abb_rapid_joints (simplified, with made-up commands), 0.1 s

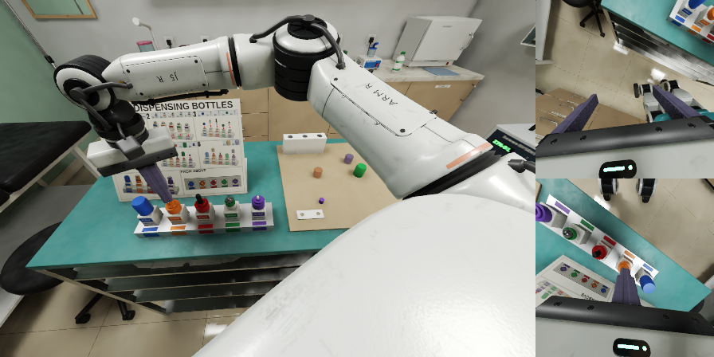R joints 105 8 -102 73 -73 84 69, 505 -6 133, 1 1 -100, 10 99 1, 0. L joints 123 71 -91 121 115 -109 54, 329 310 250, 0 0 -100, 0 -100 0, 128. Torso joints 371. Base. Head -36 46. Camera 134 -47 481, 56 -41 -72, -59 -81 0
T_ROB_R: MoveAbsJ [105.1,8.1,-102.4,73.2,-72.7,84.3,68.7], v10, fine, tool0;
T_ROB_R: g_MoveTo 0.0;
T_ROB_L: MoveAbsJ [122.9,70.8,-91.4,120.8,115.5,-109.3,54.3], v10, fine, tool0;
T_ROB_L: g_MoveTo 128.0;
Set_torso [371.1];
Set_base [0.0,0.0,0.0];
Set_head [-35.9,46.0];

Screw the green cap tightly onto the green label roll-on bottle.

T_ROB_R: MoveAbsJ [105.5,8.6,-102.3,73.7,-72.5,85.0,67.7], v20, fine, tool0;
T_ROB_L: MoveAbsJ [123.0,70.7,-91.4,120.7,115.6,-109.4,54.4], v10, fine, tool0;
Set_base [-0.2,0.0,0.0];
